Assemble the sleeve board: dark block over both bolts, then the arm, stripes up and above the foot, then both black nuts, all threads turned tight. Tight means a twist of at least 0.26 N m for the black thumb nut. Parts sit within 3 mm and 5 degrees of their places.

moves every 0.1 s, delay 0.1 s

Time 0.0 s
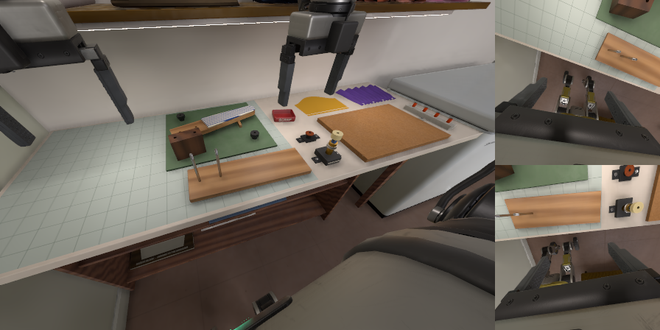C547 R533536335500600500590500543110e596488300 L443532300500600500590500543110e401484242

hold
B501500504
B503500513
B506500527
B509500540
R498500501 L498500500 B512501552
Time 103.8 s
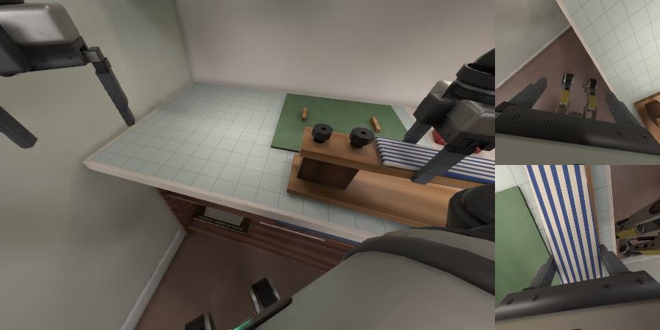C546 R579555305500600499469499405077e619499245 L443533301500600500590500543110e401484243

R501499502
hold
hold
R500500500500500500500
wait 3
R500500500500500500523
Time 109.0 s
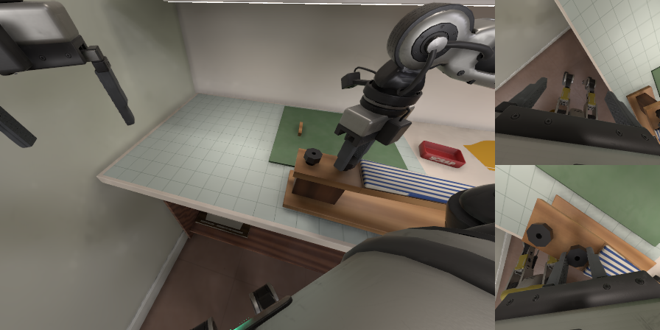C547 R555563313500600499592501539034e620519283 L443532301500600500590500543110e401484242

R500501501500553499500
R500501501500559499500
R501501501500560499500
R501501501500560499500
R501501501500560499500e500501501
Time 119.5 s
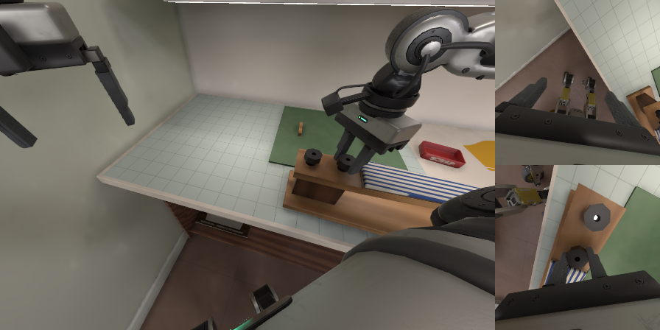C547 R555564313500600500487500599034e619507279 L443533301500600500590500543110e401484242

hold
hold
hold
R500500500500500500513
hold
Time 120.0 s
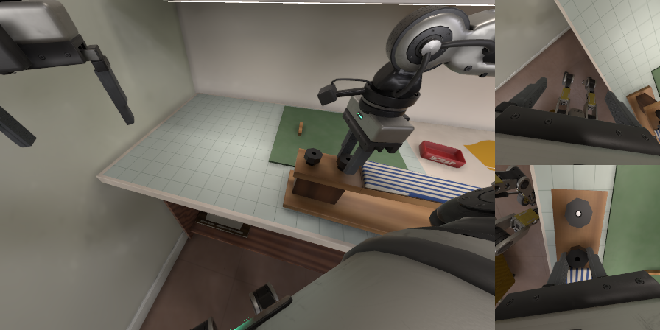C547 R555563313500600500507500600047e619507279 L443532301500600500590500543110e401484242

hold
hold
R500500500500496500500
R500500500500476500500
R500500500500455501500
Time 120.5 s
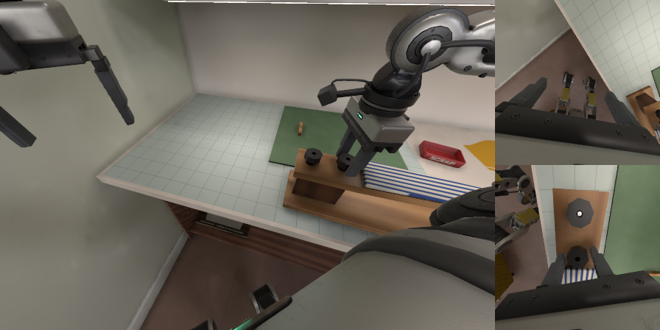C547 R555563313500600500484500599047e619508279 L443532301500600500590500543110e401484242

R500500500500445501500
R500500500500443500500
R500500500500442500500
R499500500500442500500
R500500500500443500500
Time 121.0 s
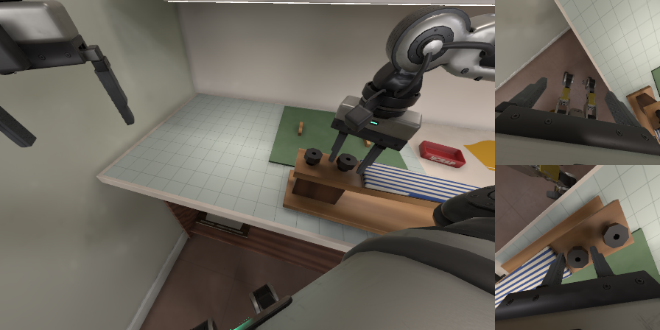C547 R555563313500600500410500545047e620513281 L443532301500600500590500543110e401484242

R500500500500443500500
R500500500500442501500
R500500500500442500500
R500500500500443500500
R500500500500443500500
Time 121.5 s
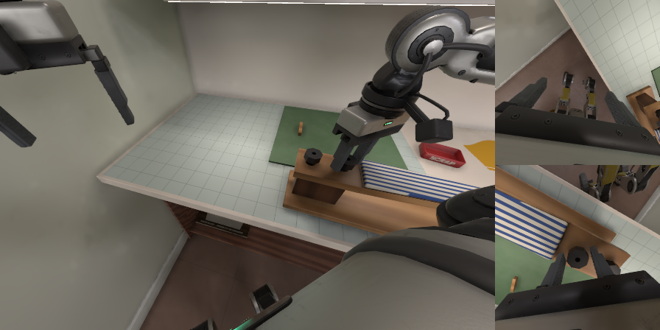C547 R555563313500600500417500444047e620515282 L443532301500600500590500543110e401484242

R500500500500442501500
R500500500500442501500
R500500500500443500500
R500500500500443500500
R500500500500442500500
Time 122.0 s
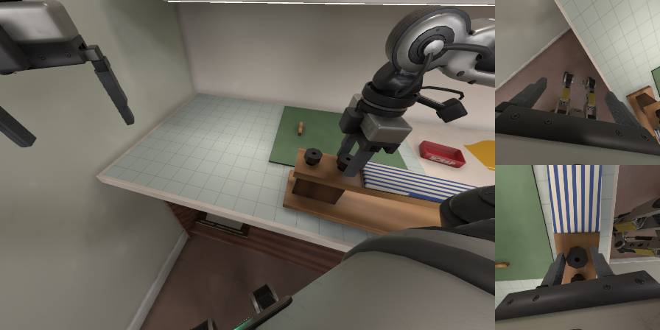C547 R555563313500600500508500400047e620517282 L443532301500600500590500543110e401484242

R500500500500442501500
R500500500500442501500
R500500500500443500500
R500500500500443500500
R500500500500442500500
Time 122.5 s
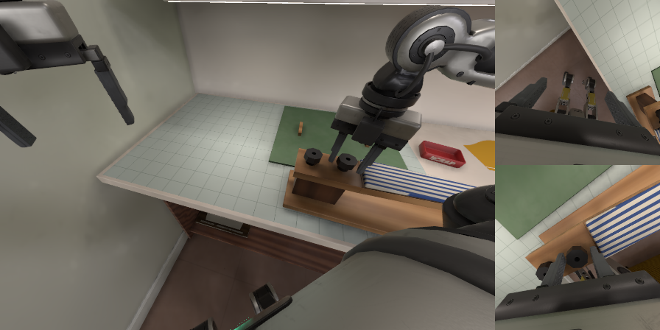C547 R555563313500600500591500458047e620518283 L443532301500600500590500543110e401484242

R500500500500442500500
R500500500500443500500
R500500500500443500500
R500500500500446500500
R500500500500466500500
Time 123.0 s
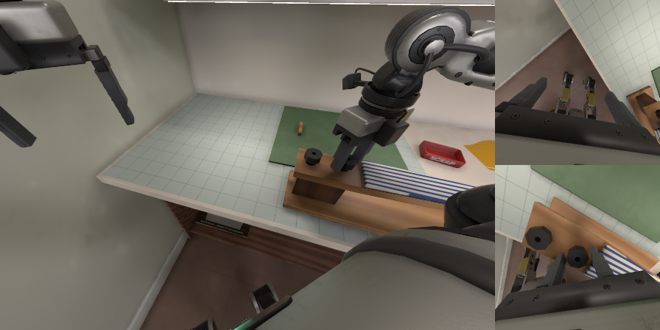C547 R555563313500600500578500562047e620519283 L443532301500600500590500543110e401484242

R500500500500487500500
hold
hold
R500500500500501500477
hold
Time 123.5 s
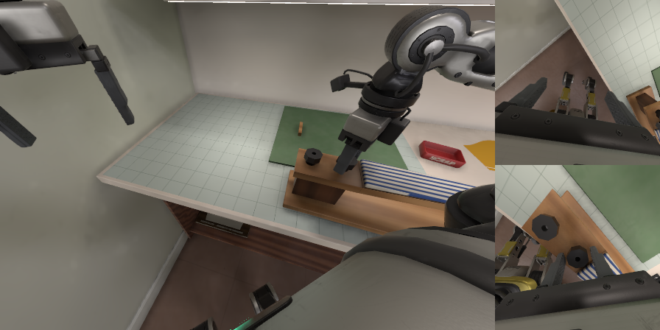C547 R555563313500600500575500566041e620519283 L443532301500600500590500543110e401484242

hold
hold
R500500500500504500500
R500500500500523500500
R500500500500544500500e502502499
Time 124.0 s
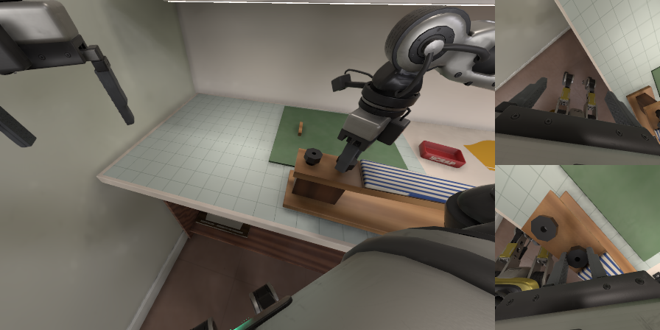C547 R555563313500600500584500555034e620519283 L443532301500600500590500543110e401484242

R500500500500555500500
R500500500500558500500
R500500500500558500500
R500500500500558500500
R500500500500557500500
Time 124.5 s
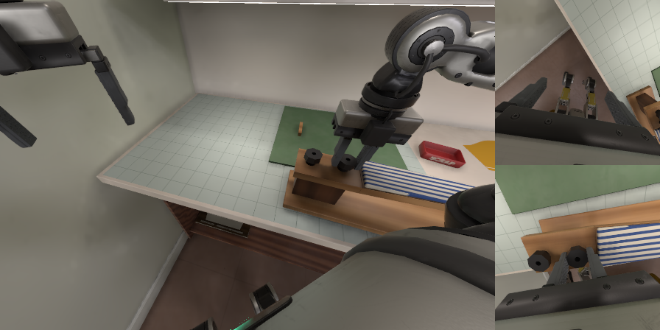C547 R555563313500600500584500446034e620519283 L443532301500600500590500543110e401484242

R501500500500557500500
R501500500500558500500
R501500500500558499500
R501500500500558500500
R501500500500558500500
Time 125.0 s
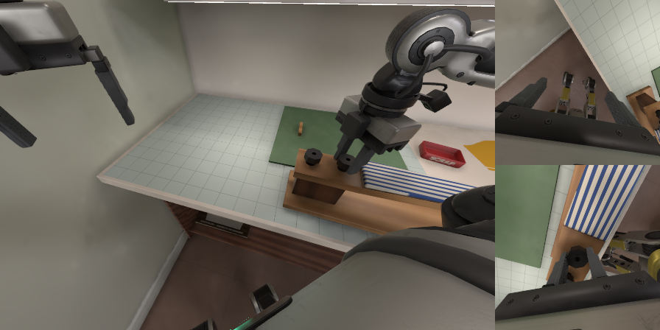C547 R555563313499600500506500400034e620516282 L443532301500600500590500543110e401484242

R501500499499558499500e500500501
R501500499499557500500
R501500499499557500500
R500500499499558500500
R500500499499558500500
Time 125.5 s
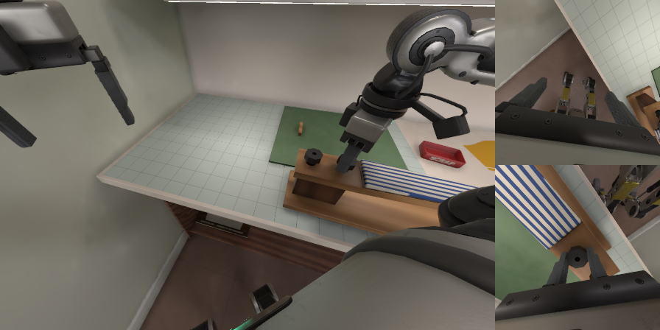C547 R555563313500600500410500455034e620515281 L443532301500600500590500543110e401484242

R500500499499557500500e500499500
R500500499499557500500
R500500499499558500500
R500500499499558500500
R500500499499558500500
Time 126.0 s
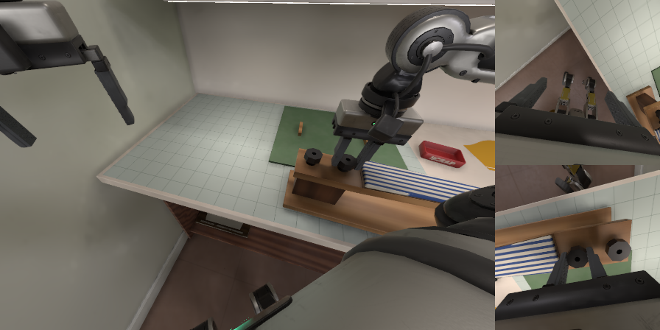C547 R555563313500600500412500547034e620512281 L443532301500600500590500543110e401484242

R500500499499558500500
R500500499499557500500e499493498
R500500499500557500500
R500500499500554500500
R500500499500535500500
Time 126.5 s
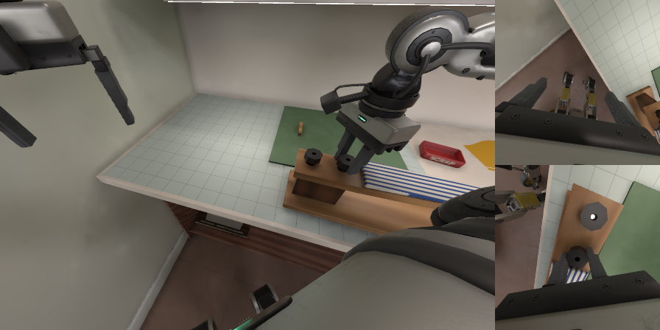C547 R555564313500600500495500600034e619508279 L443532301500600500590500543110e401484242

hold
hold
hold
R500500500500500500513
hold
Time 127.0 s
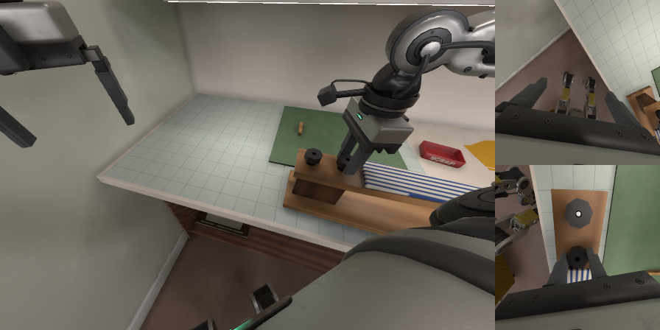C547 R555564313500600500507500600047e619507279 L443532301500600500590500543110e401484242

hold
hold
R500500500500487500500
R500500500500465501500
R500500500500448501500
R500500500500443500500
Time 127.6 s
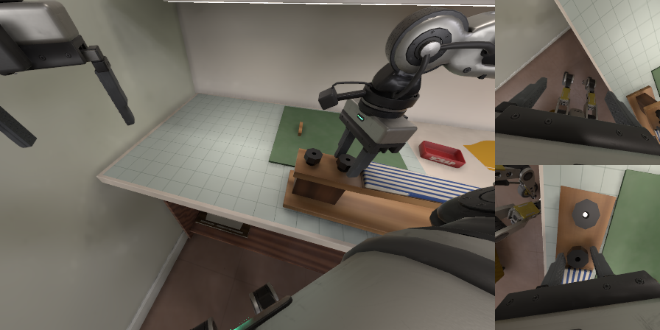C547 R555564313500600500464500593047e619509279 L443532301500600500590500543110e401484242

R500500500500442500500
R500500500500443500500
R500500500500443500500
R500500500500442500500
R500500500500442500500
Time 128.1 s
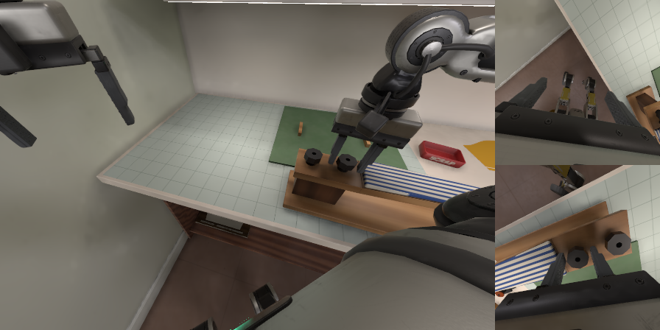C547 R555564313500600500403500525047e620513281 L443532301500600500590500543110e401484242

R500500500500443500500
R500500500500443500500
R500500500500442501500
R500500500500442501500
R500500500500443500500
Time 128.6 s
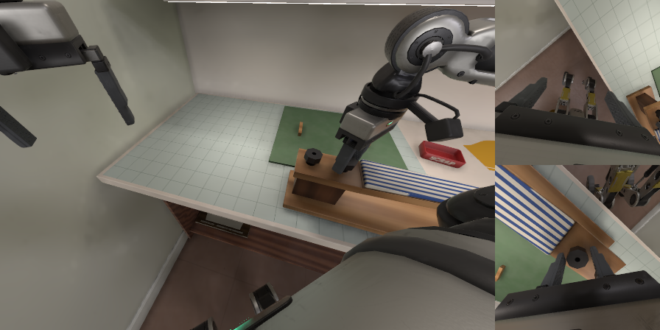C547 R555564313500600500439500421047e620515281 L443532301500600500590500543110e401484242

R500500500500443500500
R500500500500442500500
R500500500500442501500
R500500500500442501500
R500500500500443500500
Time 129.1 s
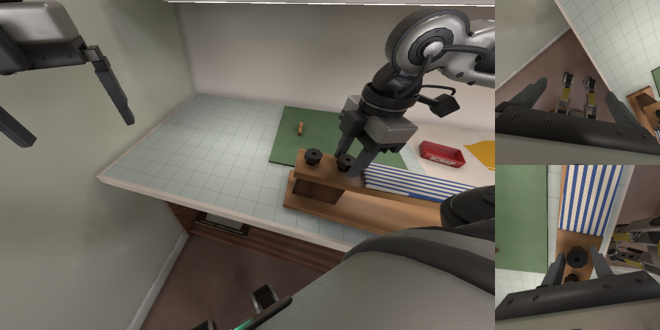C547 R555564313499600500539500408047e620517282 L443532301500600500590500543110e401484242

R500500500500443500500
R500500500500442500500
R500500500500442500500
R500500500500443500500
R500500500500443501500
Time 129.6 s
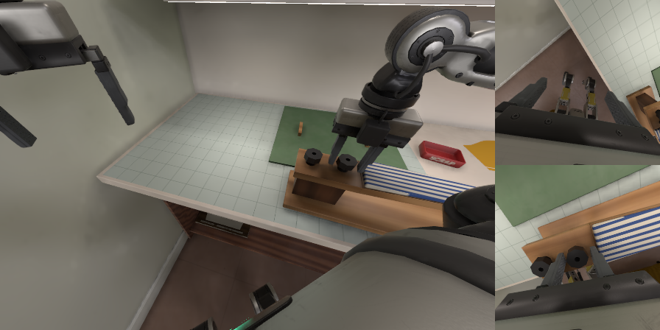C547 R555564313500600500599500488047e620518283 L443532301500600500590500543110e401484242

R500500500500442501500
R500500500500442500500
R500500500500455500500e500506503
R500500500500478500500
hold
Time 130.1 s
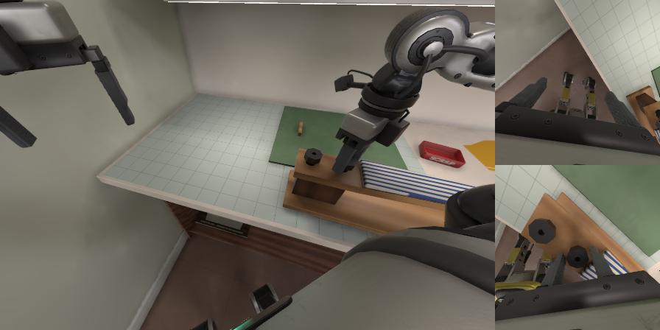C547 R555564313500600499576501565047e620520283 L443533301500600500590500543110e401484242

hold
R500500500500500500500
hold
hold
R500500500500500500477
hold
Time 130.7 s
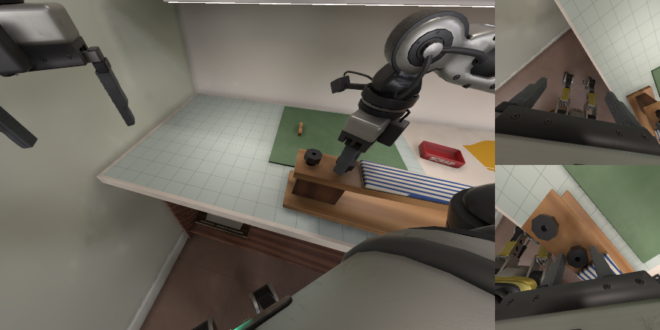C547 R555564313500600499575500566034e620520283 L443533301500600500590500543110e401484242

hold
hold
R500500500500513500500
R500500500500535500500
R500500500500551500500
R500500500500557500500
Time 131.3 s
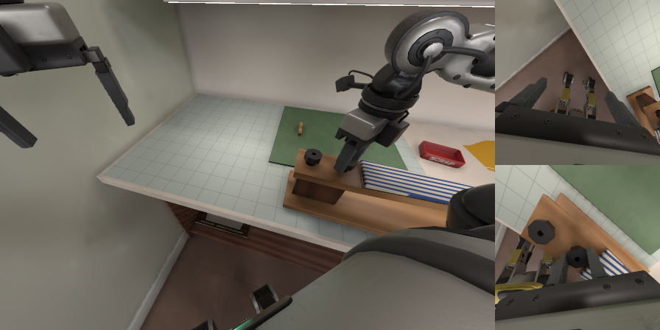C547 R555564313500600500596501528034e620519283 L443533301500600500590500543110e401484242

R500500500500558499500
R500500500500558499500
R500500500500558500500
R500500500500557499500
R500500500499549499500
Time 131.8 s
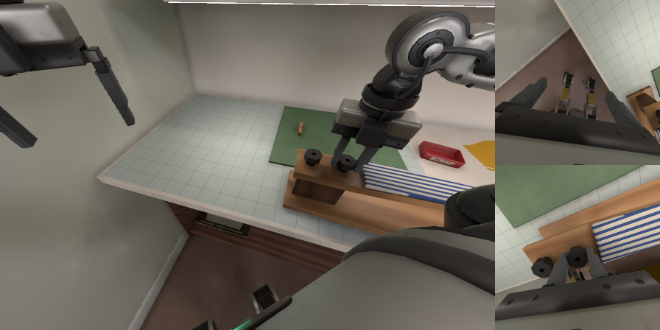C547 R555564313499600500572501430034e620518282 L443533301500600500590500543110e401484242

R501500500499534500500
R501500500499524500500
R501500500499520500500
R501500500499519500500
R500500500499519500500
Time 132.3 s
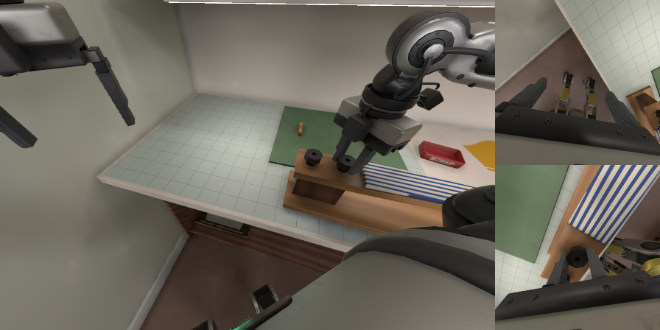C547 R555564313499600500530501405034e620517282 L443533301500600500590500543110e401484242

R501500500499527500500
R501500500499542500500e499501501
R501500500499553500500
R501500499499557500500
R501500499499549500500
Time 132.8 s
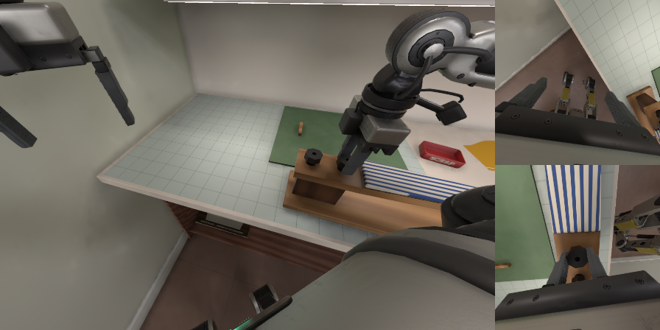C547 R555564313500600501455501411034e620516281 L443533301500600500590500543110e401484242

R501500499499535500500
R500500499499524500500
R500500499499520500500
R500500499499519500500
R500500499499518500500
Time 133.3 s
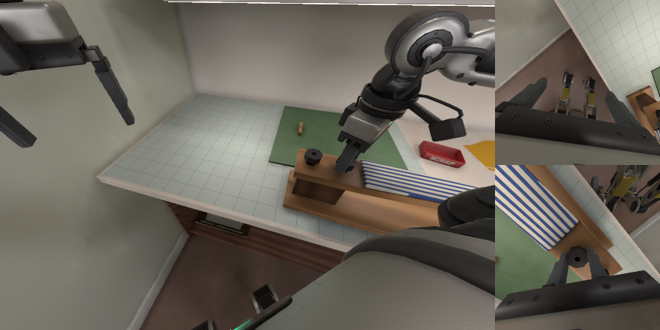C547 R555564313500600501418501443034e620515282 L443533301500600500590500543110e401484242

R500500499499518500500
R500500499499519500500
R500500499499519500500
R500500499499519500500
R500500499499519501500
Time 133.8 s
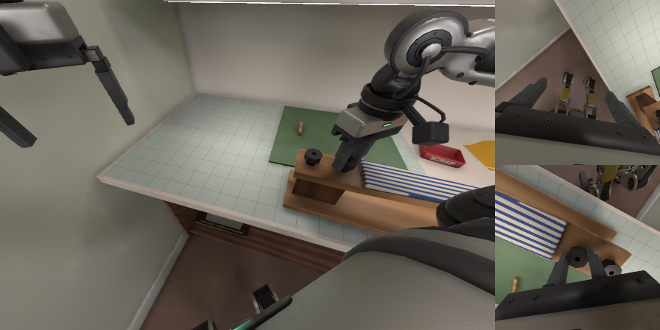C547 R555564313500600501404501471034e620514281 L443533301500600500590500543110e401484242

R500500499499519501500e500501499
R500500499499527500500
R500500499499542501500
R500500499500553501500
R500500499500557500500
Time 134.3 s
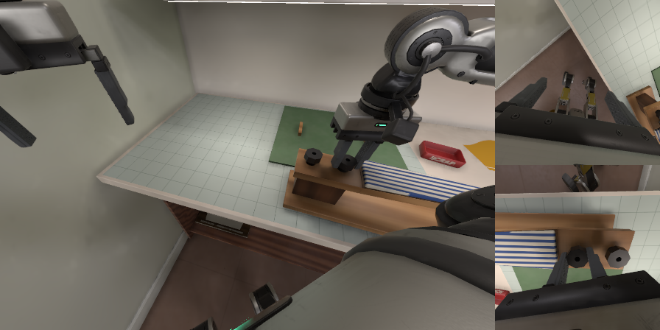C547 R555564313501600500404500527034e620513281 L443532300500600500590500543110e401484242

R500500499500549501500
R500500499500534501500
R500500499500524500500
R500500499500520501500
R500500499500519501500e500501499
